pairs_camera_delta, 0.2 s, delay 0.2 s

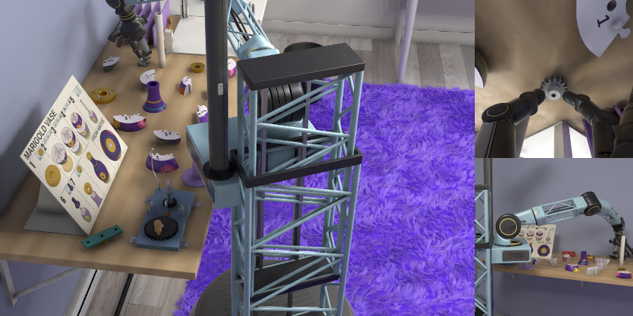R -364 -392 2757, 20 69 70, -59 -48 65, 28, tips 0 -27 176, 30 124 157, 0 25 178, -30 125 157. Base. Camera 1388, 0 -80 -60

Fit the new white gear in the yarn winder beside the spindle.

position x=+1 y=+4 z=+3 rotation rx=+0.1 ry=-0.1 rz=+0.0 grip=-21 thumb thumb_x=+0 thumb_y=+9 thumb_z=-1 index index_x=+0 index_y=-1 index_z=+1 middle middle_x=+0 middle_y=-12 middle_z=-2 ring ring_x=+0 ring_y=-3 ring_z=+3 | base forward=+0 left=+0 turn_left=+0.0
